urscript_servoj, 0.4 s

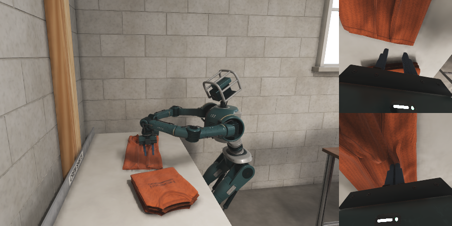R joints 87 32 -87 80 85 -88 142, 550 -161 844, 6 0 -100, -100 5 -6, 2. L joints 92 25 -81 56 89 -103 -62, 588 210 914, -8 0 -100, -99 6 8, 38. Torso joints 289. Base. Camera 670 1663 1527, -14 -96 -23, -99 14 0
servoj([1.5153, 0.5500, -1.5229, 1.4026, 1.4779, -1.5384, 2.4706]) # right
rq_move(250) # right
servoj([1.6071, 0.4368, -1.4220, 0.9694, 1.5457, -1.7974, -1.0898]) # left
rq_move(166) # left
set_torso([0.289])
set_base([0.000, 0.000, 0.0000])

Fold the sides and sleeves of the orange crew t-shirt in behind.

servoj([1.5634, 0.5901, -1.5128, 1.4962, 1.5173, -1.5852, 2.5238]) # right
rq_move(255) # right
servoj([1.6058, 0.4370, -1.4224, 0.9702, 1.5451, -1.7961, -1.0893]) # left
